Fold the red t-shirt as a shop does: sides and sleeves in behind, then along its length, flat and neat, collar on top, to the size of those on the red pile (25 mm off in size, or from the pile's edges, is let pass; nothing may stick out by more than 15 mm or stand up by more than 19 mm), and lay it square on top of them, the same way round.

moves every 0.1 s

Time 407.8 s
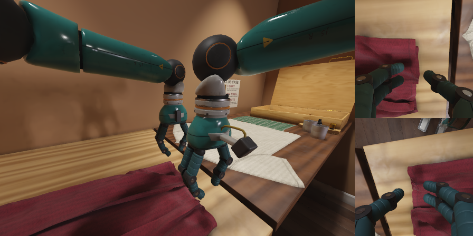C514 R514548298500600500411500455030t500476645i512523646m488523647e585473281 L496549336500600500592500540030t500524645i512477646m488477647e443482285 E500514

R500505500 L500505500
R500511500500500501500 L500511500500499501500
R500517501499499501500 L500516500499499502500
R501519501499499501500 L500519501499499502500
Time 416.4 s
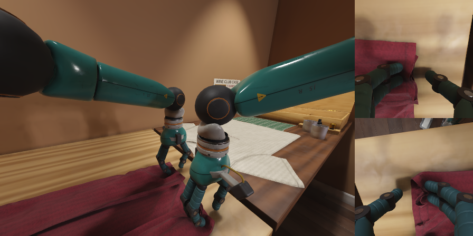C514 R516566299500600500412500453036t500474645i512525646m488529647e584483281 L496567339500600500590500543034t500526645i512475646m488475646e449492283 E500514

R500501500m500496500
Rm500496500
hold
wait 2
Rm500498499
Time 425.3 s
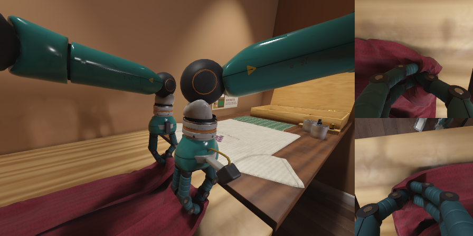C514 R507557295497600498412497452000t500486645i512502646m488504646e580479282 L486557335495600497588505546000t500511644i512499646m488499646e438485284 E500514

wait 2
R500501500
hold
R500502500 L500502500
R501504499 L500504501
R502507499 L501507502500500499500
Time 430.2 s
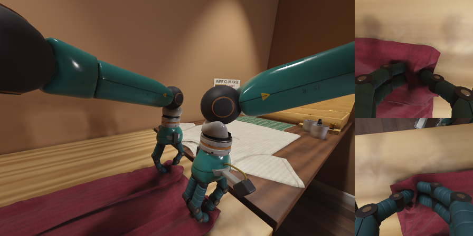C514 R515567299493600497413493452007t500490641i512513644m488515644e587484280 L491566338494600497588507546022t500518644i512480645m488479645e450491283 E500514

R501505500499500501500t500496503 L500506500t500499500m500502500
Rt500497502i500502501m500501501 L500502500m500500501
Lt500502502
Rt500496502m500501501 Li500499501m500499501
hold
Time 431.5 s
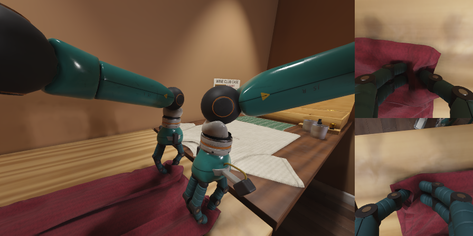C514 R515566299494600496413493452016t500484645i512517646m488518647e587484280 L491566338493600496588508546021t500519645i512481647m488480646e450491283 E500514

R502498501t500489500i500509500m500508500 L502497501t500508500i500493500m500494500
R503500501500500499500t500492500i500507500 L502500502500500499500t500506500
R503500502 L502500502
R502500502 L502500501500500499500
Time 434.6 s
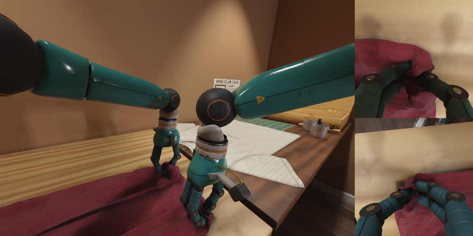C514 R512567298494600497413493452005t500488646i512510647m488511646e585485280 L488567337494600497588507546006t500512646i512489647m488490647e445491283 E500514

R499503499t500501499i500495500m500496500 Lt500493499i500504500m500505500
R499503499i500495500 L498503499t500498499i500506500m500506500
Ri500494500m500496500 Li500506499m500507499
Rm500496500 L499503500i500507499m500505499
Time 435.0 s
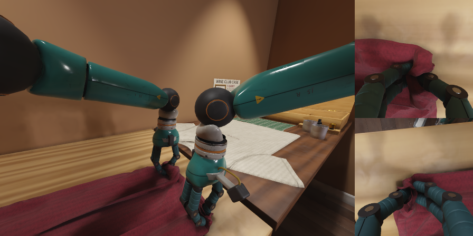C514 R512567298494600497413493452004t500486646i512506647m488508646e584485281 L488567336494600497588507546004t500513647i512492647m488493648e445491283 E500514

Rt500502499i500494499m500496500 Li500507499m500501499
Ri500499499m500496500
Rm500495500 Lt500493497i500504498m500505498
Rt500503499m500495500 Lt500482492i500512494m500514494
Rt500511496i500492497m500494497 Lt500474486i500519490m500521490
Rt500521490i500484493m500486493 Lt500471483i500521488m500523488
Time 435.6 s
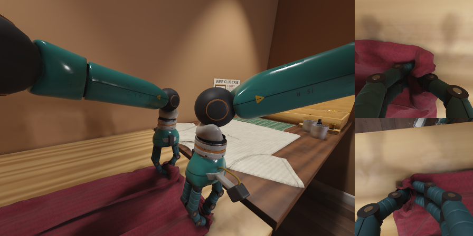C514 R512567298494600497413493452004t500485646i512505647m488506647e584485281 L488567336494600497588507546001t500512646i512494647m488494647e445491283 E500514

Rt500529483i500478488m500480488
Lm500521489
R501502500t500528484 L499501500
R500498499i500480489 L498498500
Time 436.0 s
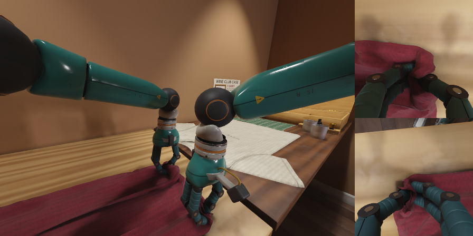C514 R512567297494600497413493452000t500487645i512503646m488504645e584485281 L488567336494600497588507546000t500511646i512494646m488495646e444491283 E500514

R499493499 L498493500
R498489499 L497488500
R498486499t500525486 L497485499
R498485498m500483491 L497485499
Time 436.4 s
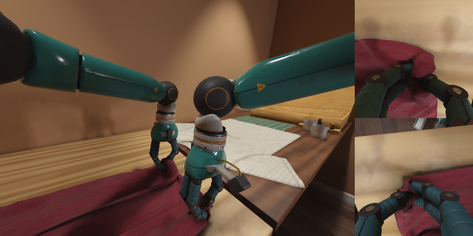C514 R511562297494600497413494452000t500489644i512502645m488503645e585483281 L487562336494600497588507546000t500511645i512495646m488496646e442488284 E500514

R498486498 L497486499
R498489498 L498489499
R499492499 L499492500
R499496499 L500496500
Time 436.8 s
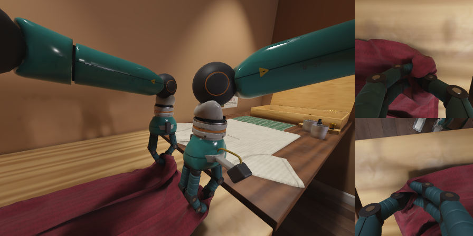C514 R511557296494600497413494452000t500490644i512502645m488503645e585480281 L486557336494600497588507546000t500511645i512495646m488496646e439485284 E500514

hold
hold
Rm500483491
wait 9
R501503500 L500504500
R501507500500500499500 L501507500501500499500
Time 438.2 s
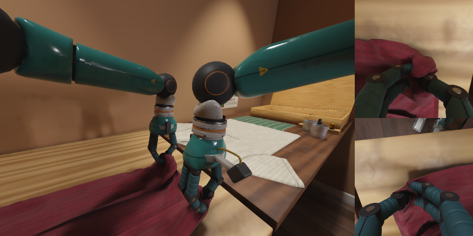C514 R511558296494600497413493452000t500490644i512502645m488503645e585480281 L486558336494600497588507546000t500511645i512495646m488496646e440485284 E500514

R502511500501500498500 L501510501501500498500
R502512500502500497500 L501512501501500497500
R502512500 L502513501501500497500
R502512501501501498500 L502512500501500498500
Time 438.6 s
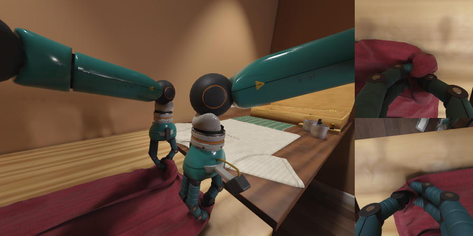C514 R511563296497600499413497452000t500490644i512502645m488503645e583482281 L487563336498600498589503546000t500511645i512495646m488496646e439488284 E500514

R502510501501500497500 L502510500501500498500
R501508501501500498500 L501509500501500498500
hold
R501502500 L500502500
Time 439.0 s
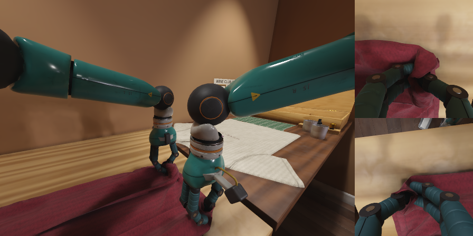C514 R512566297500600500412500452000t500490644i512502645m488503645e582484281 L487566336500600500589500546000t500511645i512495646m488496646e438490283 E500514

hold
hold
hold
Rt500521488i500484491m500485492 L501500501t500476486i500518490m500517490
R502500501t500508495i500498497m500498497 L502500501t500489494i500504496m500504496
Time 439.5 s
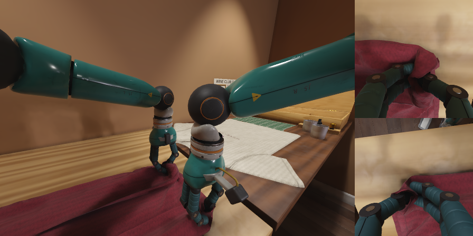C514 R512566297500600500412500452000t500490644i512502645m488503645e582484281 L487566336500600500589500546000t500511645i512495646m488496646e438491283 E500514

R503500502t500491500i500516501m500515501 L503500501t500508499i500487500m500486500
R503500502t500484501i500521501m500522501 L503501502t500516501i500480501m500480501
R503500501t500481502i500524502m500523502e500496500 L503500502t500519501i500479501m500479501
R502500501t500488501i500515501m500514501 L503500501t500512501i500487501m500486501
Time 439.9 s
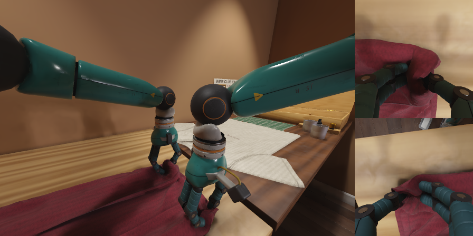C514 R513566297500600500412500452025t500478645i512519646m488521646e583483281 L488566337500600500589500546027t500523645i512479647m488479646e440491283 E500514

R502500502t500496501i500507501m500505501 L503500501t500504500i500495500m500495500
R502501501i500501500 L502501501
R503500501 L502500501i500501500
R503500501 L503500501
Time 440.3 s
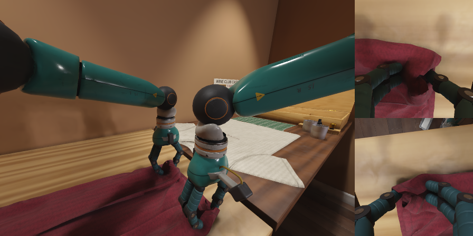C514 R514566298500600500412500452036t500473646i512526647m488526647e583483281 L490566338500600500589500546036t500527645i512474647m488474647e442491283 E500514

R502500502 L503500501
R502500502 L502500502
R503500502 L502500502
R503501501 L502500501
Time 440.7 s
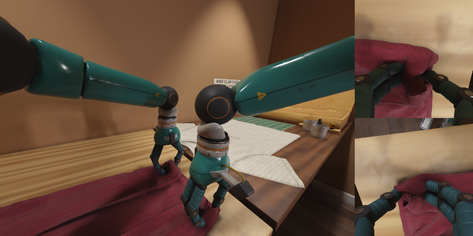C514 R515566299500600500412500452035t500473646i512526647m488526647e584482281 L491566338500600500589500546036t500527645i512474647m488474647e444491283 E500514

L502500500
hold
R500500500
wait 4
R502500501 L501500501
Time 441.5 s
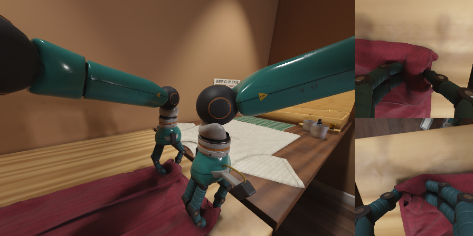C514 R516566299500600500412500452035t500473646i512526647m488526647e585483281 L491566338500600500589500546036t500527645i512474647m488474647e444491283 E500514

R504500502 L503501502
R505500503 L506500503
R506501503 L507500503
R507501504 L508500504
